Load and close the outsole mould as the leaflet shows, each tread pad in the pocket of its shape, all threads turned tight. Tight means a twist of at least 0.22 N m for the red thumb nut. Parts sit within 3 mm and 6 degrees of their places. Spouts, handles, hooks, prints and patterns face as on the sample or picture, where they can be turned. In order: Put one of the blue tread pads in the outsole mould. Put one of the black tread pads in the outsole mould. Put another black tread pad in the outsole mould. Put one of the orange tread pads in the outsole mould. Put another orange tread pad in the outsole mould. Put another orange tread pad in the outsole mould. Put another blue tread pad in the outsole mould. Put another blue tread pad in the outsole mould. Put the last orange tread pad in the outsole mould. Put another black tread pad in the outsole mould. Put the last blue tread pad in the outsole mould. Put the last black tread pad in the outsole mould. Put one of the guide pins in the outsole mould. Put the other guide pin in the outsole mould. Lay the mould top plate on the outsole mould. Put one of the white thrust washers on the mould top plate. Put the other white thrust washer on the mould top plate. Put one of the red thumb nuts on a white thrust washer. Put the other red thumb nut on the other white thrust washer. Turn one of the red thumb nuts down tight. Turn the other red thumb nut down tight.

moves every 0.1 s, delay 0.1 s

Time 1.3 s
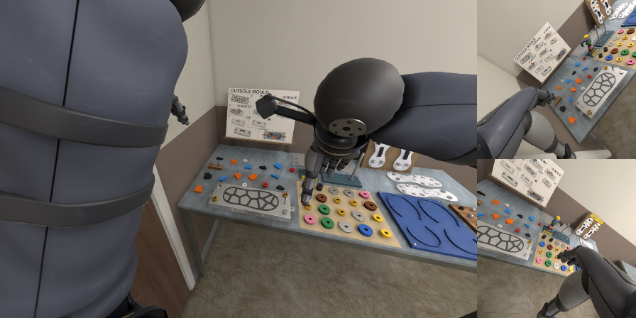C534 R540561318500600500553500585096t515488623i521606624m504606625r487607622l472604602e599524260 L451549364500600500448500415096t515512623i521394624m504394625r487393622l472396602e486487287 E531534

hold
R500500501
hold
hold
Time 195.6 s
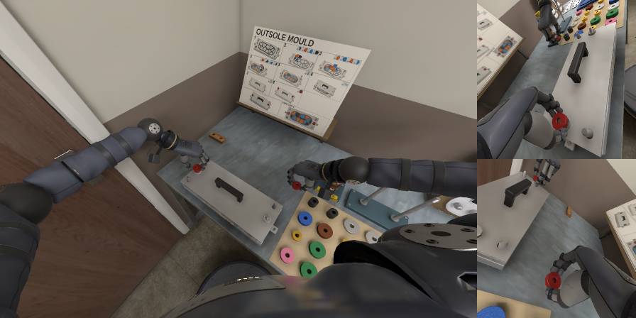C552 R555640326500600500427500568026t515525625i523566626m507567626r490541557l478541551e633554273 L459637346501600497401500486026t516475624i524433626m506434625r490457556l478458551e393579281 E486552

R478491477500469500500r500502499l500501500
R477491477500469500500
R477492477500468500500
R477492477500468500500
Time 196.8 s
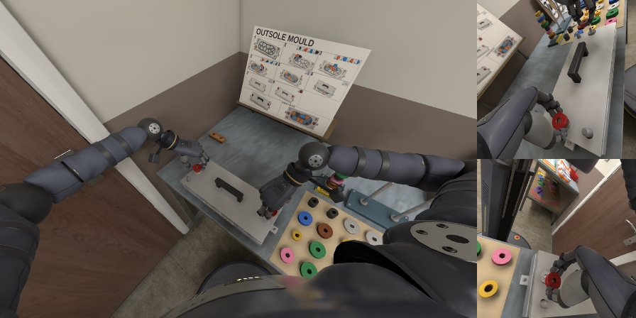C552 R527631298500600501417500444026t515525625i523566626m507567626r490543556l478542551e621574291 L459637346501600497401500486026t516475624i524433626m506434625r490457556l478458551e393579281 E486552

R495503495500494500500
hold
hold
hold
R500503501498500499500
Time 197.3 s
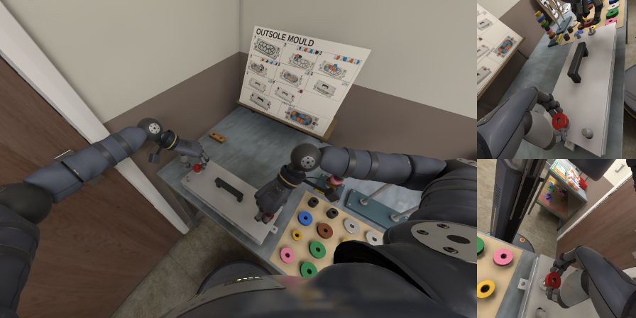C552 R525632296500600501422501438026t515525625i523566626m507567626r490543556l478542551e618578295 L459637346501600497401501486026t515475624i524434626m506434625r490457556l478458551e393579281 E486552

R500506501497500499500
R500507501
R500507500
R500507500
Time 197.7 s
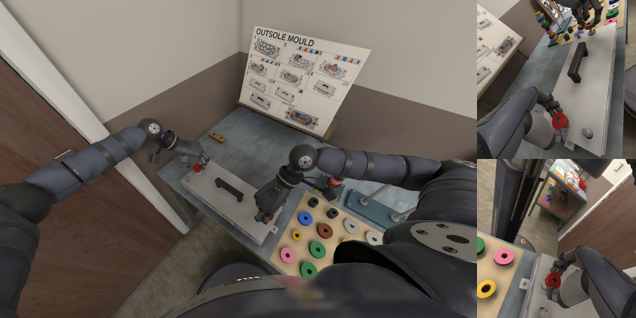C552 R525635297501600498422499438026t515525625i523566626m507567626r490543556l478542551e617579295 L459637346501600497401501486026t515475624i524434626m506434625r490457556l478458551e393579281 E486552

R500507500
R500505500
hold
L500501500
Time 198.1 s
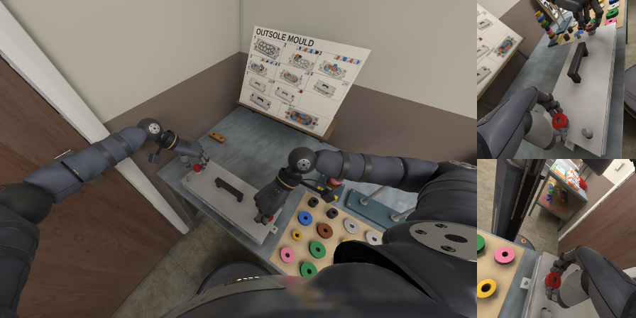C552 R525637297501600498422499438026t516525625i523566626m507567625r490543556l478542551e617580295 L459637346501600497401501486026t515475624i524433626m506433625r490457556l478458551e393579281 E486552

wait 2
Re500493504
Re500486508
Re500483509
Re498484509
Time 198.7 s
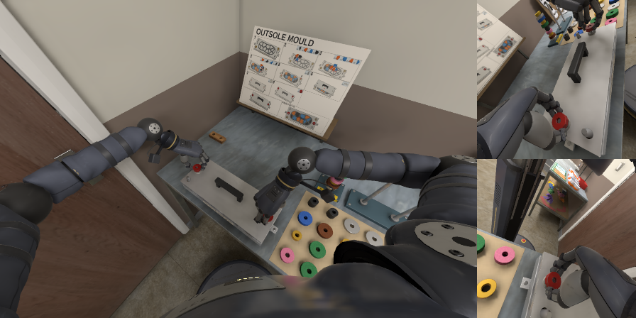C552 R525637297501600498422500438026t516525625i523566626m507567625r490543556l478542551e617577297 L459637346501600497401501486026t515475624i524434626m506434625r490457556l478458551e393579281 E486552

Re499484508
Re498485508
Re498485508
Re497485508
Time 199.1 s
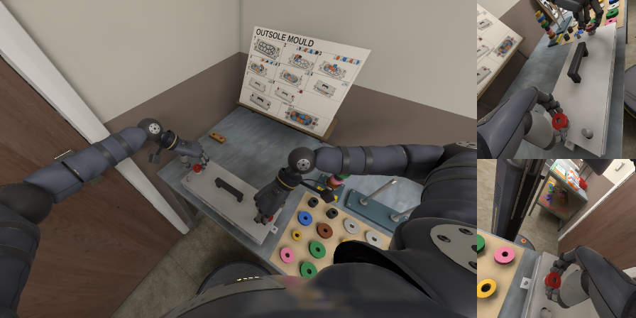C552 R525637297501600498422500438026t516525625i523566626m507567625r490543556l478542551e616571300 L459637346501600497401501486026t515475624i524434626m506434625r490457556l478458551e393579281 E486552

hold
hold
Rt501509498i500495498m499496499 L500501500500501500500
Rt501504499i500498499m500498499 L500501500500508500500t502490498i499507498m500503499
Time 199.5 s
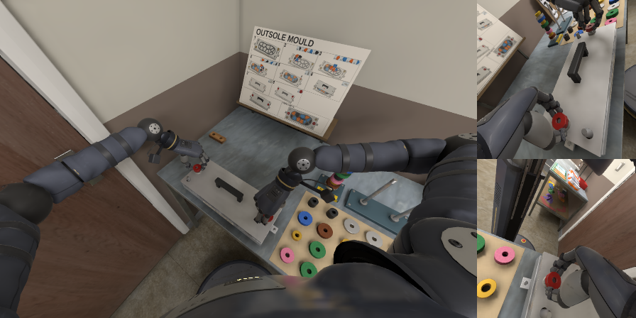C552 R525637297501600498422500438026t516525625i523566626m507567625r490543556l478542551e616567302 L459637346501600497401501486026t515475624i524434626m506434625r490457556l478458551e393579281 E486552

R500500500t500499500i500501500m501500500 L500501500500519500500t502489498
Rt500498500i499502500m500502500 L500501500500536501500
R500500500500499500500t500497500i499503500m500503500 L500501500500551501500e544493533
Rt500497500i500504500m500504500 L500501500500558501500
